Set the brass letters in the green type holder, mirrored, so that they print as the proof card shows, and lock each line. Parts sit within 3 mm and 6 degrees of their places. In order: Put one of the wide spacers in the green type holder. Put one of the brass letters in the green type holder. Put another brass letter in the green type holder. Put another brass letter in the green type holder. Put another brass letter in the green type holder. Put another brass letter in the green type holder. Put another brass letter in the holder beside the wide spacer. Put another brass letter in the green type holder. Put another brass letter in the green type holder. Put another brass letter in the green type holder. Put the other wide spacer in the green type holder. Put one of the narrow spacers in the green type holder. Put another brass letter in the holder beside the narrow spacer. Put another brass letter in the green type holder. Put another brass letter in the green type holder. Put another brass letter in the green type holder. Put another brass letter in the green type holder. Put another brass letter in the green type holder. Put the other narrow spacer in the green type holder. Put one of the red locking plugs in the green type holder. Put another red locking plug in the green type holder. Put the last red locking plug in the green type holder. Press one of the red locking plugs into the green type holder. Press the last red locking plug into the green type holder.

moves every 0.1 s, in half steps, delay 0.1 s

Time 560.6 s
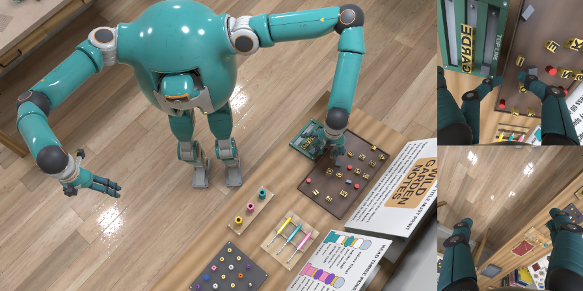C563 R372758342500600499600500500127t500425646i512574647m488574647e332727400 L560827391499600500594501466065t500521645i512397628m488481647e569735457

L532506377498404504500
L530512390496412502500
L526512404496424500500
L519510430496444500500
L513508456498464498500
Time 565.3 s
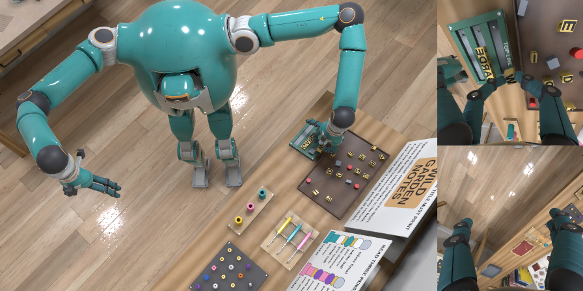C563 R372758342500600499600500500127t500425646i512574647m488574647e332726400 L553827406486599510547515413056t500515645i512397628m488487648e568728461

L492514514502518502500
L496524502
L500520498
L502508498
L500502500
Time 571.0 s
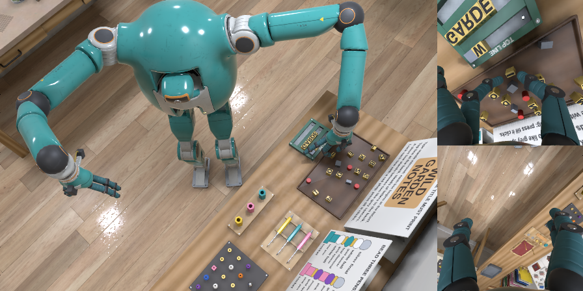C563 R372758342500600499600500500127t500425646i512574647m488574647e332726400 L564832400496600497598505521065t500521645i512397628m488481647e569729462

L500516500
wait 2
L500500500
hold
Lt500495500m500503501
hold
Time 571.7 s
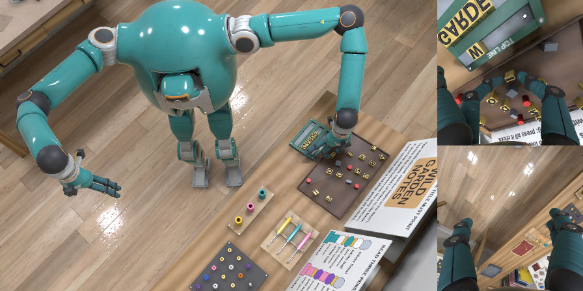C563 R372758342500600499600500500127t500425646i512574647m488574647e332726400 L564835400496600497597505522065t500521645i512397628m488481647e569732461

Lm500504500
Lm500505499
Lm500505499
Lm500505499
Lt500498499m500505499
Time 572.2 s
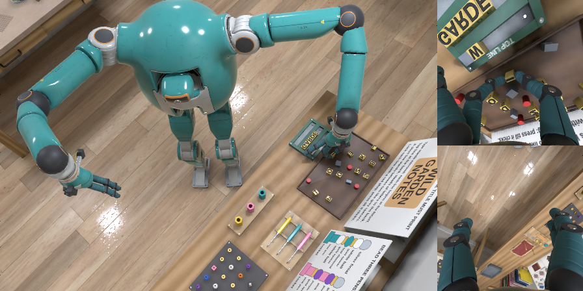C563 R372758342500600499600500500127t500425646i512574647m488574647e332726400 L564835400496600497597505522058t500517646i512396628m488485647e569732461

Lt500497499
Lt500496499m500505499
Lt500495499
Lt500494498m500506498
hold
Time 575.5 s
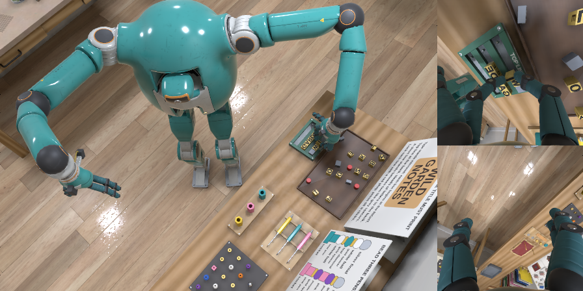C563 R372758342500600499600500500127t500425646i512574647m488574647e332726400 L554831410485598515529519406057t500515645i512397628m488486648e569730461

L500506498
L500506500498498500500
L500506498
L502504496
hold
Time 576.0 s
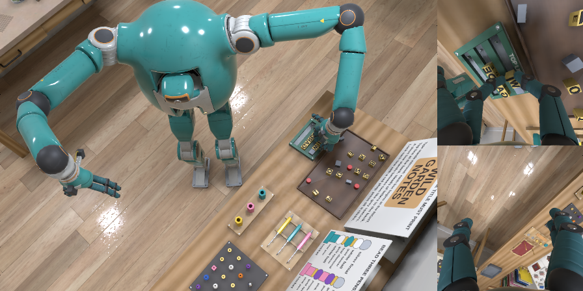C563 R372758342500600499600500500127t500425646i512574647m488574647e332726400 L554832409485598514531518407057t500515645i512397628m488486648e569731461

L498502496
L496504496498500498500
L496504498496500494500
L496502500494500492500
L498502502492500492500
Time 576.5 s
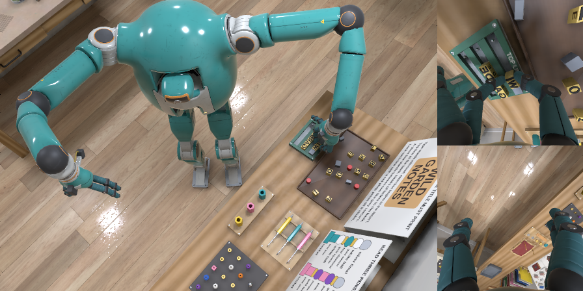C563 R372758342500600499600500500127t500425646i512574647m488574647e332726400 L554833408487598512531516406057t500515645i512396628m488485648e569731461

L498502502494500494500
L498500500
hold
hold
Lt500505500m500496500
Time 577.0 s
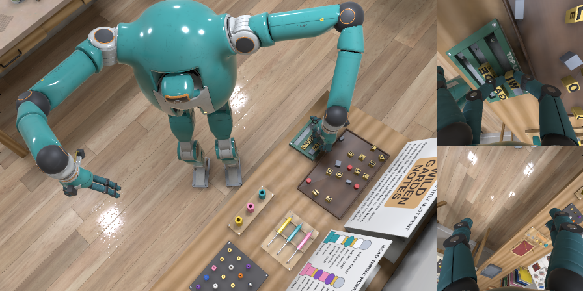C563 R372758342500600499600500500127t500425646i512574647m488574647e332726400 L554833409491599508532511406056t500515645i512397628m488485648e569729462

Lt500504499
Lm500497499
Lt500504500m500498500
Lt500502501
Lm500499500
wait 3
L500494500
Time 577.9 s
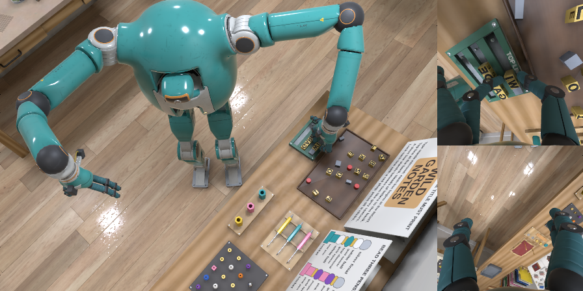C563 R372758342500600499600500500127t500425646i512574647m488574647e332726400 L554833409491599508532511406064t500520645i512397628m488481647e569729462

L500486500
L502478500
L508478500500504500500
L526484496500518498500
L550490491498538498500
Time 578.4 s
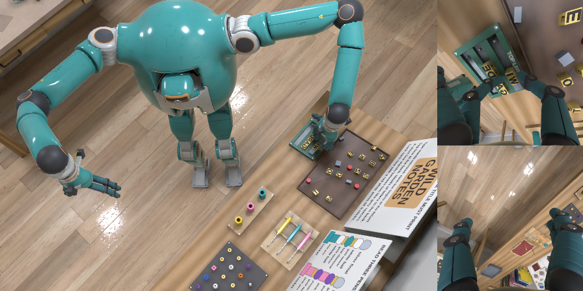C563 R372758342500600499600500500127t500425646i512574647m488574647e332726400 L556829408492599509526510404064t500520645i512396628m488481647e568726462

L580492487498564498500
L604492486498582498500
L612496484496590498500
L616500484496594498500
L612506484496590498500e508530486
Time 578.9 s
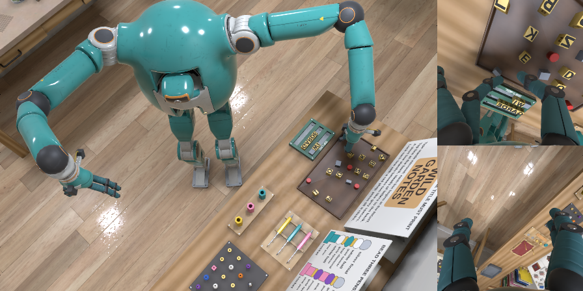C563 R372758342500600499600500500127t500425646i512574647m488574647e332726400 L580827405499600509462508408064t500520645i512396628m488481647e569728462

L604512484496584500500
L584512487496570500500
L558510493496548498500
L532506497498528498500
L512506498
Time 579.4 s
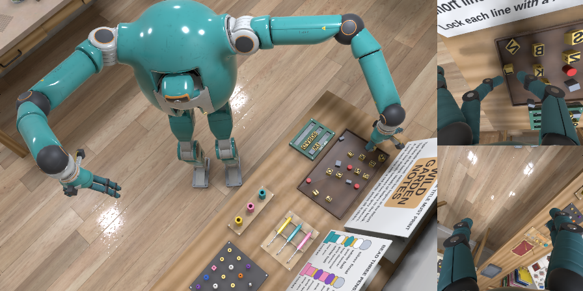C563 R372758342500600499600500500127t500425646i512574647m488574647e332726400 L603830401503600504415505448064t500520645i512397628m488481647e570738458

hold
hold
hold
L500502502
L500510500500502500500
L498520498500504500500
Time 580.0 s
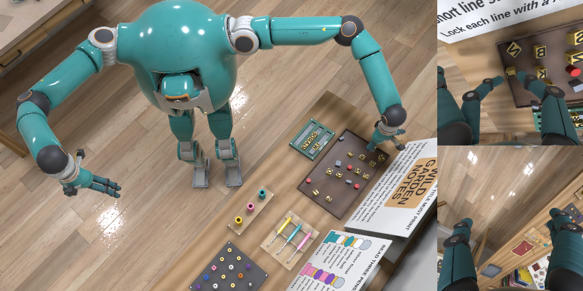C563 R372758342500600499600500500127t500425646i512574647m488574647e332726400 L603830401503600504414505449064t500520645i512397628m488481647e570739458

L498522498
L500516500
L500508500
hold
hold
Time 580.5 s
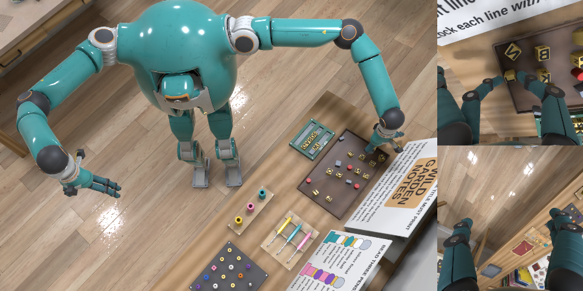C563 R372758342500600499600500500127t500425646i512574647m488574647e332726400 L603835401503600504414505450064t500520645i512397628m488481647e570742457

L500500500
Lt500495500m500504500
hold
Lm500504500
Lt500499500m500505500
hold
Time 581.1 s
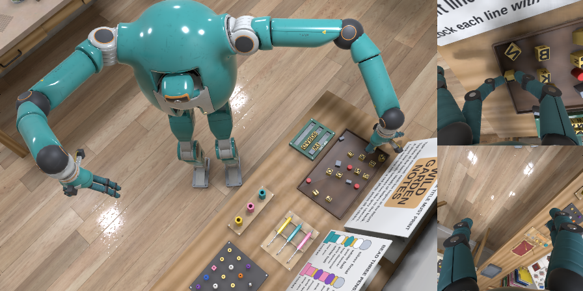C563 R372758342500600499600500500127t500425646i512574647m488574647e332726400 L603835401503600504414505450058t500516645i512397628m488485648e570742457

Lt500499500m500505500
Lm500505499
Lt500497499m500507498
Lt500496499m500508497
Lt500495498m500508497
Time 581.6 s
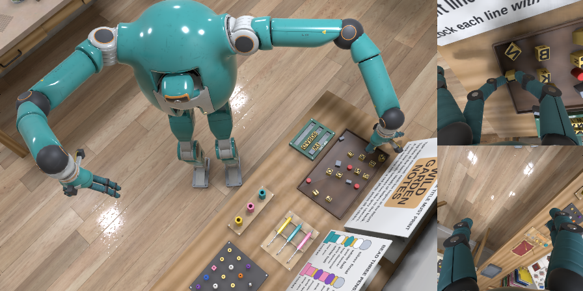C563 R372758342500600499600500500127t500425646i512574647m488574647e332726400 L603835401503600504414505450058t500517646i512397628m488487648e570742457

Lt500494498m500508497
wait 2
L500490500
L500476500
L500466500
L494466502500498500500
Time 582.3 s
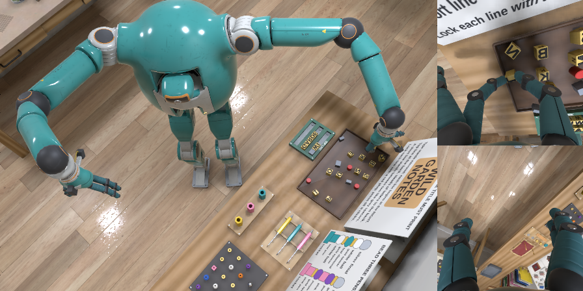C563 R372758342500600499600500500127t500425646i512574647m488574647e332726399 L603832401503600504413505450057t500516646i512397628m488487648e570740458

L480476504502484500500
L462486509504466498500
L438488515506442498500
L418488519508424498500
L410490521510416498500
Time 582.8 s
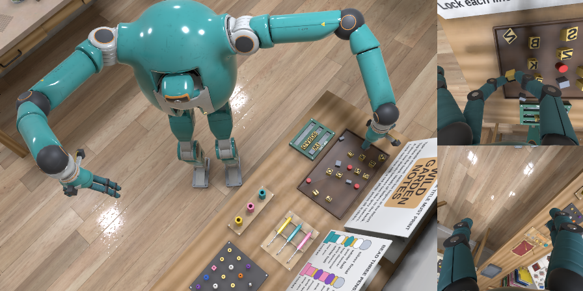C563 R372758342500600499600500500127t500425646i512574647m488574647e332726399 L592826404503600509434508425057t500516646i512396628m488487648e569731461

L408494523510414500500
L408500523508414502500
L410504521508416504500
L418506521508420506500
L428508519506430506500
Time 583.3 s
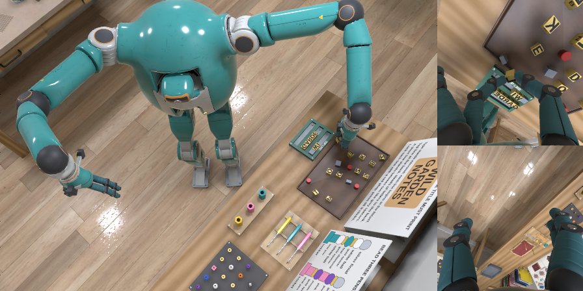C563 R372758342500600499600500500127t500425646i512574647m488574647e332726399 L567825410492598516507516402057t500516646i512396628m488487648e568725462

L446508515506450506500
L466508509504468504500
L484516502502484502500
L494524498
L498520498
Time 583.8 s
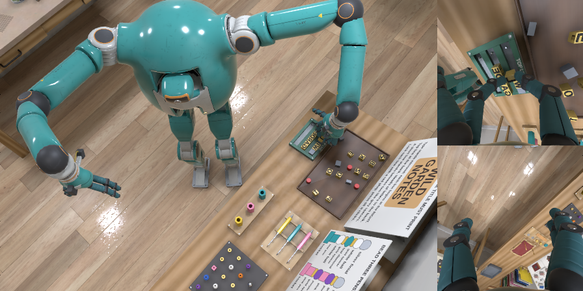C563 R372758342500600499600500500127t500425646i512574647m488574647e332726400 L557829413484598515539520410057t500516646i512397628m488487648e568726462

hold
L502502500
hold
L500500500
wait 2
L498500498498500500500
L498502498
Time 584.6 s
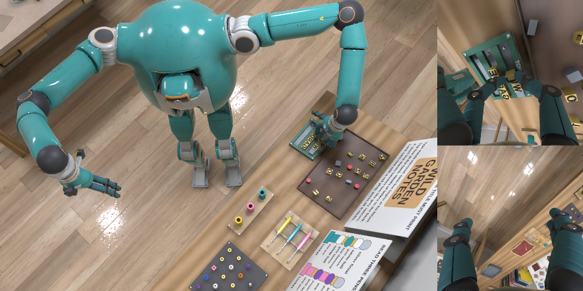C563 R372758342500600499600500500127t500425646i512574647m488574647e332726400 L557831412483597515539520410057t500516646i512397628m488487648e568727462

L498506498498498498500
L498508498
L500508498500500500500
L502504498
L500502496
